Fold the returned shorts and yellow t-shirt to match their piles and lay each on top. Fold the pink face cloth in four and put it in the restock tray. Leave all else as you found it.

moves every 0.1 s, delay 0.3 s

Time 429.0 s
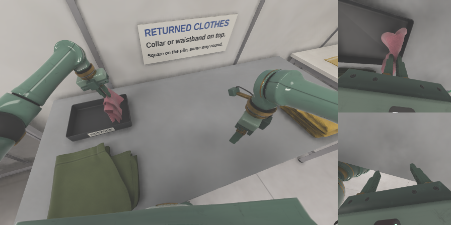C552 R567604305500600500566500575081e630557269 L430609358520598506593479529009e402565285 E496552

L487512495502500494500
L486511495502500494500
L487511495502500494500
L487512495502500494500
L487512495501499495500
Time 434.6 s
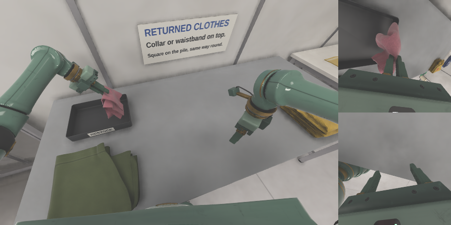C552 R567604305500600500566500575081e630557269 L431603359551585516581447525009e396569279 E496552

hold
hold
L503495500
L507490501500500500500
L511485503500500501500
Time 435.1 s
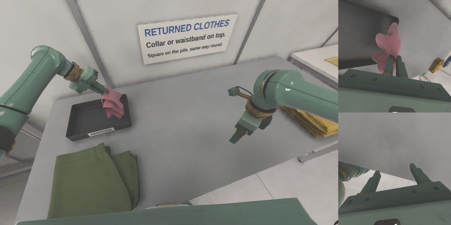C552 R567604305500600500566500575081e630557269 L431603359551585516581447525009e396569279 E496552

L515483504499500502500
L517486505
L518491505500499501500
L520496506500499501500
L523498506500500501500
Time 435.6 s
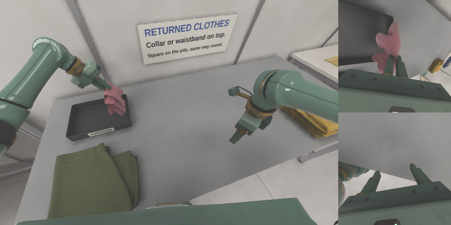C552 R567604305500600500566500575081e630557269 L436597361549586515582449525009e398567281 E496552

L525500507500500501500
L527501507500500501500
L525502507500500501500
L523503506500500501500
L518504505
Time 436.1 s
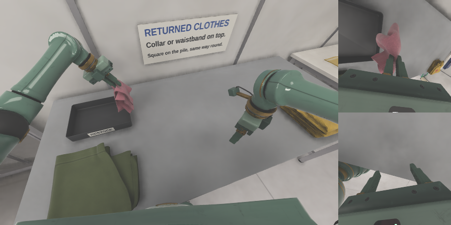C552 R567604305500600500566500575081e630557269 L447596364547587515583451526009e404565286 E496552

L515506504500500501500
L511514502
L508521501
L503521500
L498516499501500499500
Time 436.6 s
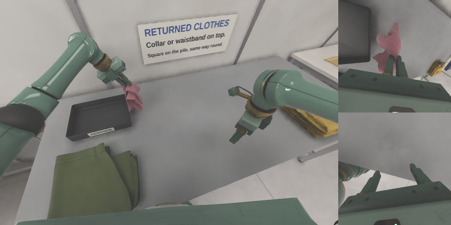C552 R567604305500600500566500575081e630557269 L458600367545588514584453526009e412566291 E496552

L489510497
L481507494500500498500
L475505492500500498500
L474505492500500498500
L476505492501500498500
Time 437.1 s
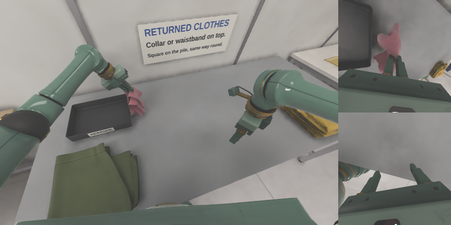C552 R567604305500600500566500575081e630557269 L456608366546588515584452526009e413570289 E496552

L478505493
L478507493500500499500e491507490
L478507493500500498500
L479508493
L479507494
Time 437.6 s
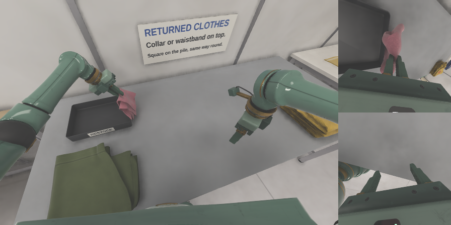C552 R567604305500600500566500575081e630557269 L444611363549586515582449525009e405572283 E496552

L480509494500500499500
L481510494
L481512493
L481514493
L481514494
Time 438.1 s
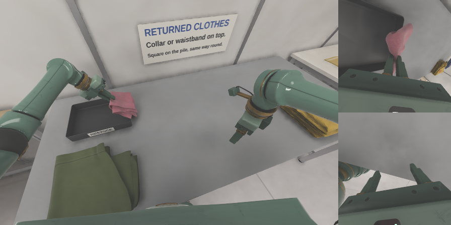C552 R567604305500600500566500575081e630557269 L432616359551585515581447525009e400574278 E496552

L481514494
L482514493
L482514494
L482514494
L483514494
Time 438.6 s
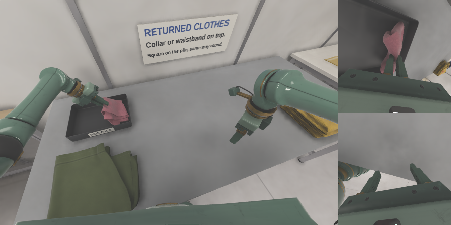C552 R567604305500600500566500575081e630557269 L423623357551585515581447525009e398576276 E496552

L483514494
L482513494
L481512493
L480511493
L480510493
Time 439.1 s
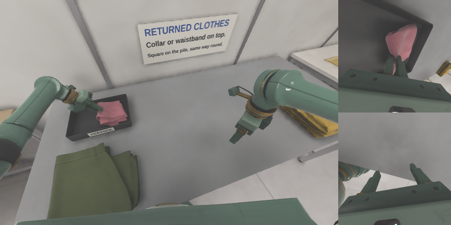C552 R567604305500600500566500575081e630557269 L414630354551584516581446525009e397577274 E496552

L481509494
L484507495
L488504496
hold
L498500499
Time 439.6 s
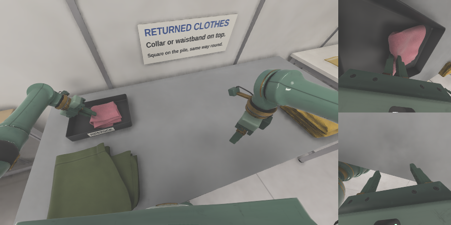C552 R567604305500600500566500575081e630557269 L404636351551584516581446525009e396577273 E496552

hold
hold
L503494500
L506488501
L509481502500500501500
L512477503
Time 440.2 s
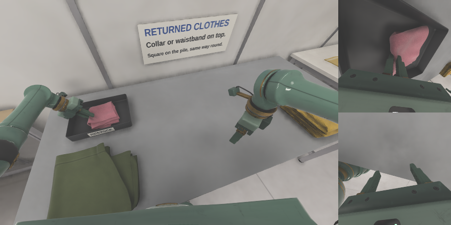C552 R567604305500600500566500575081e630557269 L401637350551584516581446525009e396576273 E496552

L512474502499500501500
L511473502499500502500
L511472503499500504500
L510471503498500506500
L510470503497500508500
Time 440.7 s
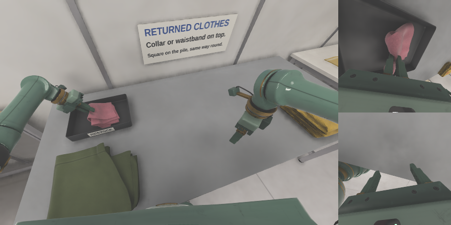C552 R567604305500600500566500575081e630557269 L406626351549586515582449526009e393575271 E496552

L508471503497500508500
L506473502497500508500
L502475500497500508500
L497477499497500510500
L492478497496500512500
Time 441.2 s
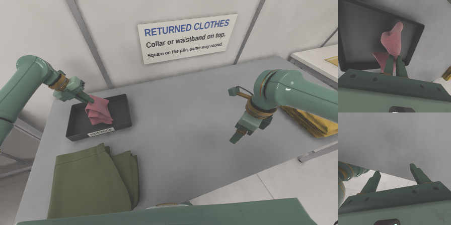C552 R567604305500600500566500575081e630557269 L411610353536592512588462528009e391568274 E496552

L487479496495500513500
L483480494495500514500
L479484493496500514500
L477487492496501513500
L477492492495500513500
